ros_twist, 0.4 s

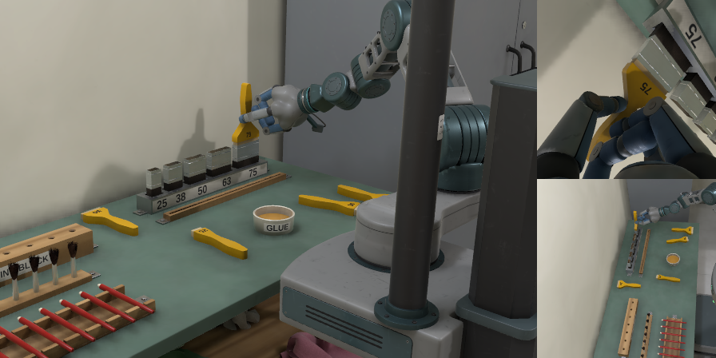R 672 -315 155, 92 13 -37, -12 99 5, 10, tips 0 -13 158, -15 0 128, 0 16 161, 23 0 97. Base. Camera -534 1012 615, 62 -72 -33, -75 -66 2

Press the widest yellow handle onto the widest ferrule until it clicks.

twist: {linear: {x: 0.000, y: 0.000, z: -0.022}, angular: {x: 0.00, y: 0.00, z: 0.00}}
gripper: {position: 0.000}
thumb: {thumb_x: 0.000, thumb_y: 0.000, thumb_z: 0.000}
index: {index_x: 0.000, index_y: 0.000, index_z: 0.000}
middle: {middle_x: 0.000, middle_y: 0.000, middle_z: 0.000}
ring: {ring_x: 0.000, ring_y: 0.000, ring_z: 0.000}
cmd_vel: {linear: {x: 0.000, y: 0.000}, angular: {z: 0.000}}
